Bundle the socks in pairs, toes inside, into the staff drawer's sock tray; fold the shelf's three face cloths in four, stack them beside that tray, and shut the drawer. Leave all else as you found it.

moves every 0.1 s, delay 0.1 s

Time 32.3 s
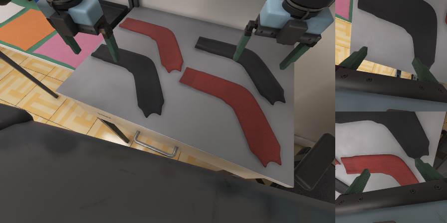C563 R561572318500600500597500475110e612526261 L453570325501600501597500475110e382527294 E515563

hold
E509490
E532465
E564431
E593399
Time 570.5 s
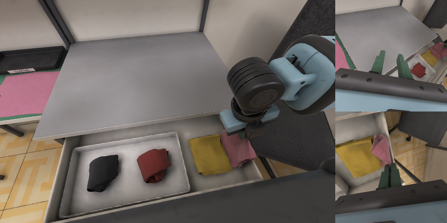C555 R557598291535594499592466520004e615538291 L419548294549550572583500444030e360537186 E490555

R490501498500500498500e486493509
R490500499500500498500e483492509
R490501498500500498500e484493509
R491501498501500498500e485492507 Le500500500
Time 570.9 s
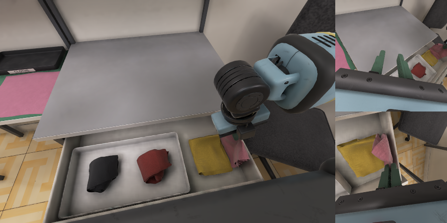C555 R552597290538592500591463519004e609533295 L419548294549550572583500444030e360535186 E490555

R492500499501500498500e487489506
R492502499e485493506
R492503499501500499500e487497506 Le500501500
R493502499501500498500
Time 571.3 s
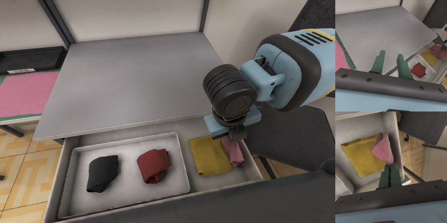C555 R549598289540592501590460519004e602529298 L419547294549550572583500444030e360535186 E490555

R492502499
R493505498501501498500
R493503499
R493503499501500498500
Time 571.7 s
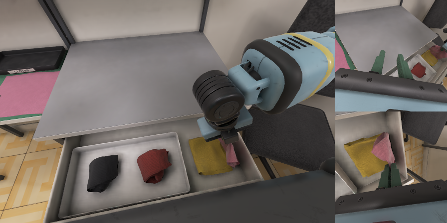C555 R546600289543590502589458517004e597530301 L419548294549550572583500444030e360536186 E490555

R493503498
R494504499501500499500
R495503499
R497502499500500499500
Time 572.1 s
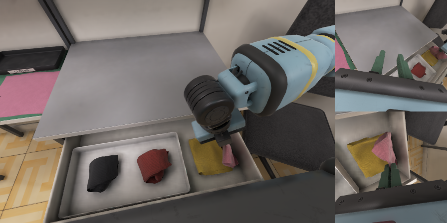C555 R543601288544590503588456517004e592531302 L419548294549550572583500444030e360536186 E490555

R498501500
hold
hold
hold
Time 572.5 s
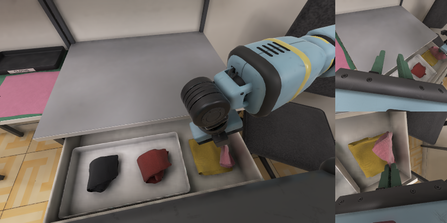C555 R542602288545589503588455517004e591532303 L419548294549550572583500444030e360536186 E490555

hold
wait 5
R499501500
R497502499501501499500
R495504499
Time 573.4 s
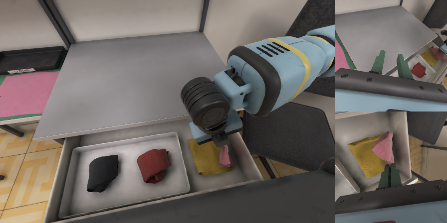C555 R542602288545589503588455517004e590532303 L419548294549550572583500444030e360536186 E490555

R494504499501500499500
R494505499501500499500
R494506499
R493506499501501499500e487498503
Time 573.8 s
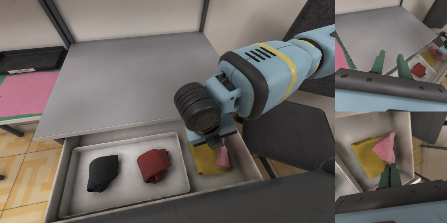C555 R540604288547588504587453516004e586533304 L419548294549550572583500444030e360536186 E490555

R492506499501500498500e483495503
R493506499501500498500e483495502
R493506499501501499500e486496502
R494507499501501499500e487500502
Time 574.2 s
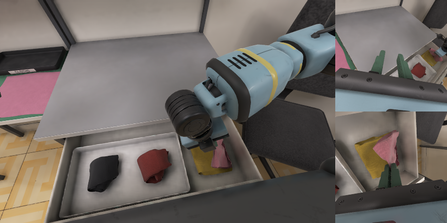C555 R536607287549587505586451514004e580532306 L419549294549550572583500444030e360536186 E490555

R494506499501500499500
R493506499
R493508499501500500500
R494508499
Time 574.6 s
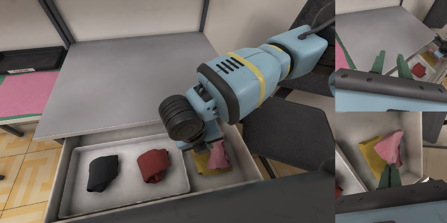C555 R534609287550587506586450513004e575532306 L419548294549550572583500444030e360536186 E490555

R494508499
R494507499
R494507499501500500500
R494508499
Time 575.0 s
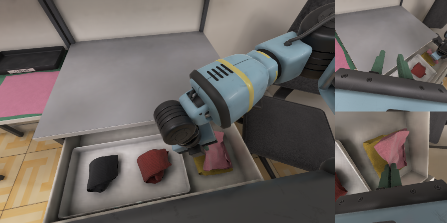C555 R531613286550587507586450513004e572535307 L419548294549550572583500444030e360536186 E490555

R495508499
R495508499
R495508499
R495508499501500501500
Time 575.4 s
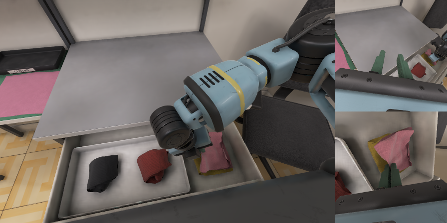C555 R529616286550587507586450513004e569537307 L419548294549550572583500444030e360536186 E490555

R495508499
R496508499501500501500
R496508499
R497506500501500501500
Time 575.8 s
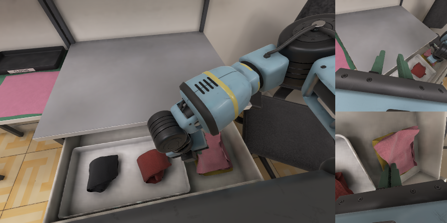C555 R527620285548587508586451512004e566540307 L419548294549550572583500444030e360536186 E490555

R498504500
hold
R500501500
hold
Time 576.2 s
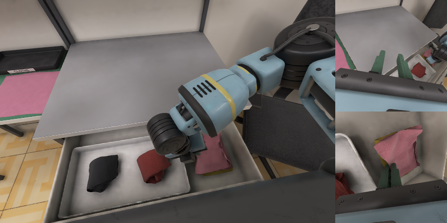C555 R526621285548587509587452512004e566541307 L419548294549550572583500444030e360536186 E490555

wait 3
R501501500
R501502500499500500500
R501502500499500500510
R500501500500500500508
hold
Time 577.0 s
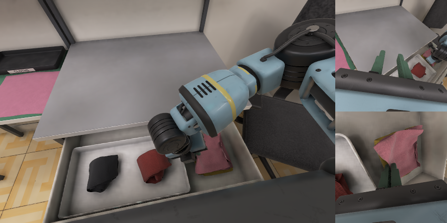C555 R526622285548588508587452512007e566542307 L419548294549550572583500444030e360536186 E490555

hold
R500500500500500500508
hold
hold
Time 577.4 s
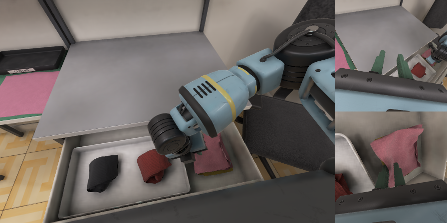C555 R526622285548587509587452512019e566542307 L419548294549550572583500444030e360536186 E490555

hold
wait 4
R498496499499499501500
R496491499499499502500
R494486499500500503500e502488500
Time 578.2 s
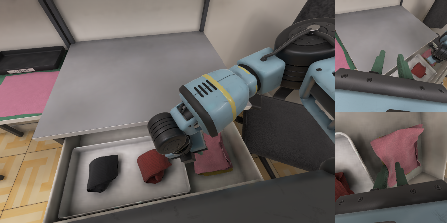C555 R526621285547588508587453513020e566541307 L419548294549550572583500444030e360536186 E490555

R494483499500500504500
R497480500498499508500
R501479502497499511500
R504478504498499512500
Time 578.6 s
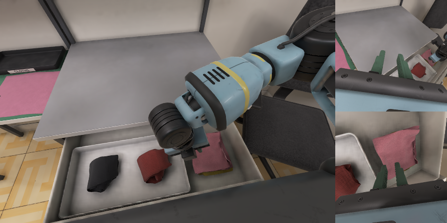C555 R524613285538592507591461515020e570537307 L419548294549550572583500444030e361536186 E490555

R506479504498499512500
R508479505497499513500
R510479506497499513500
R511479507498499512500
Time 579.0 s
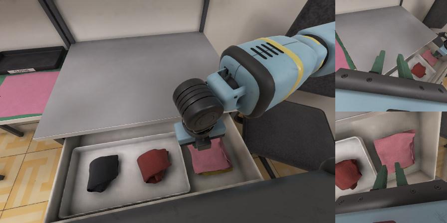C555 R527604287520598504596479517020e586532304 L419548294549550572583500444030e361536186 E490555

R510480507499499510505
R510481508500499507500e530490486
R511481509502499505504
R511481510503500504500
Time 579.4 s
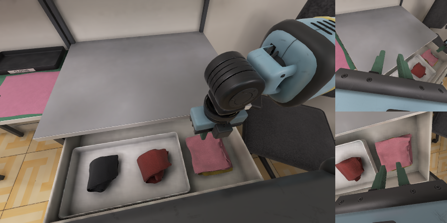C555 R531595291507600503598493519028e603529298 L419548294549550572583500444030e360536186 E490555

R511481511504500503503
R511481513504500503500
R511482514504500503503
R511484513503500503500
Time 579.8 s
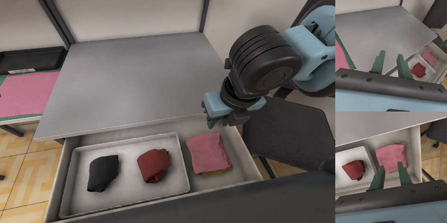C555 R536587296501600509598497519034e612526292 L419549294549550572583500444030e360536186 E490555

R510486512503500502500
R507489510503500502500
R505492507
R503495504
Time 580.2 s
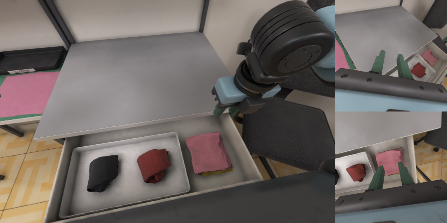C555 R540582300498599513598500519034e618525287 L419549294549550572583500444030e360536186 E490555

R501498502500500500503
hold
hold
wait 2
B505500500
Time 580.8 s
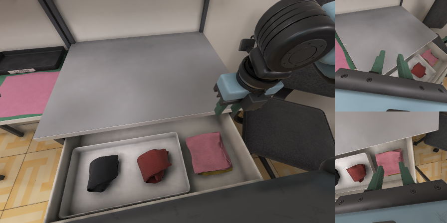C555 R540581301498599513598500519037e619525287 L419549294549550572583500444030e360536186 E490555

B517500500
B531500500
R500502504500500500500 B540500500
B539500500
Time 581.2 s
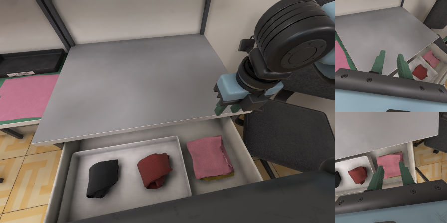C555 R540581301498599514598500519037e619525288 L419548294549550572583500444030e360536187 E490555

B527500500
R500499497
hold
hold
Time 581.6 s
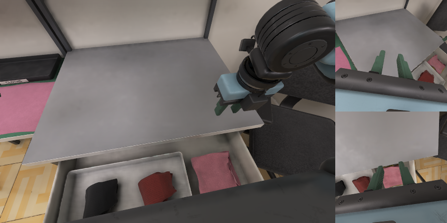C555 R540581301498599513598500519037e619525286 L419549294549550571583500444030e361536185 E490555

hold
hold
hold
hold
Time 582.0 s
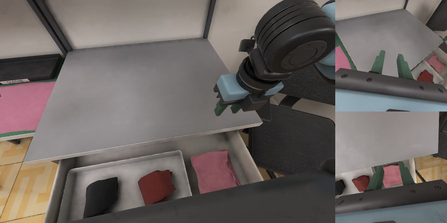C555 R540581301498599514598500519037e619525286 L419549294549550572583500444030e360536186 E490555

hold
hold
E503494
E514474
E528448
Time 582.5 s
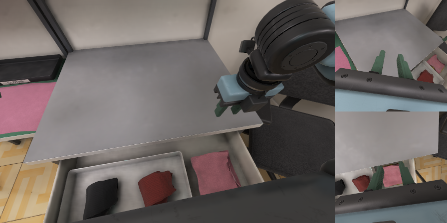C554 R541581301498599514598500518037e619525286 L420549295549550571582500443030e360536187 E490554

E538429
E536431
E524453
hold
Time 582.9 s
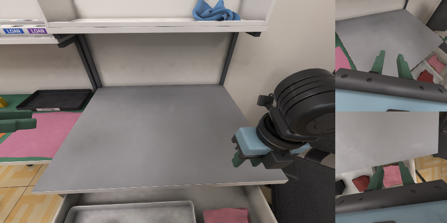C539 R550587292500599514600500504037e626531266 L430555303559550564573500432030e356542205 E498539

hold
hold
hold
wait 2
R501493504502500500500
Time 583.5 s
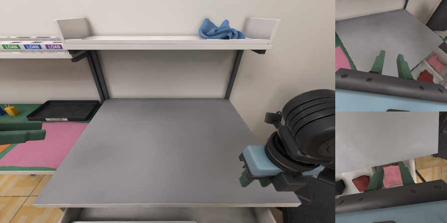C536 R552588290500599514600500501037e627533263 L432556305560550562572500430030e355544208 E500536

R503484508505500500500
R505475513507500500500
R506470517509500500500
R506464520511500500500
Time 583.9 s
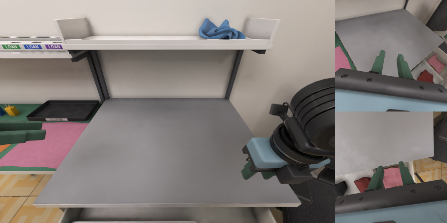C536 R553582294500598520600500502037e628531261 L432556305560550562572500430030e355544208 E500536

R506461522512500500500e500486493
R505460524512501500500e499484494
R504460524512500500500e499492498
R504461524512500500500e498497501
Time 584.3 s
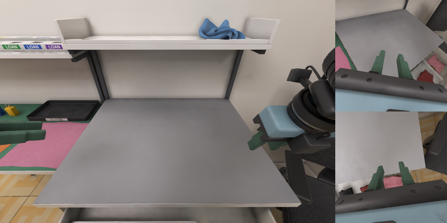C536 R556566303500593536600500501037e628525258 L432556305560550562572500430030e355544208 E500536

R504461525512501500500e497496502
R502461525512500500500e495492502
R500461525512500500500e494489502
R500460526511500500500e492492506
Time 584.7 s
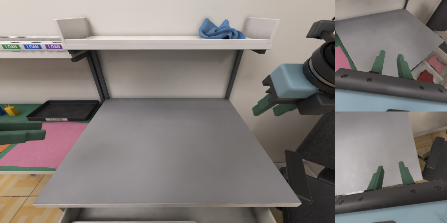C536 R557549314499586552600500501037e627523259 L432556305560550562572500430030e355544208 E500536

R499459526510500500500e489496511
R499458525510500500500e488492509
R498457525510500500500
R498456526510500500500
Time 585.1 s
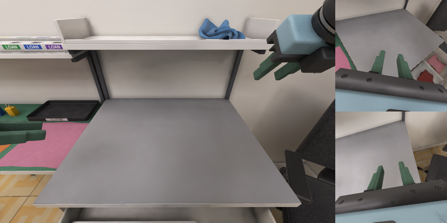C536 R556532325499577564600500501037e623519262 L432556305560550562572500430030e355544208 E500536

R498457527510500500500
R498460528509501500500e483494513
R498463529509501500500
R497469531510500500500
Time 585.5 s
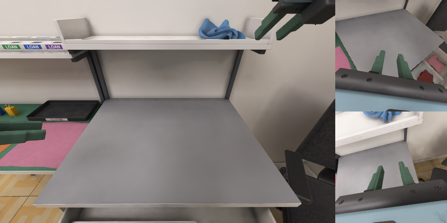C536 R555513337499567574600500501037e616515266 L432556305560550562572500430030e355544208 E500536

R497473532510500500500
R498479533508500500500e483500513
R498484535506500500500e481503515
R497488538504500500500
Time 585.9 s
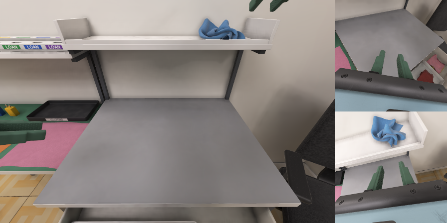C536 R554501350499557582600500501037e609513271 L432556305560550562572500430030e355544208 E500536

R497489540503500500500
R497489542503500499500
R497491544503500500500
R497494543503500500500
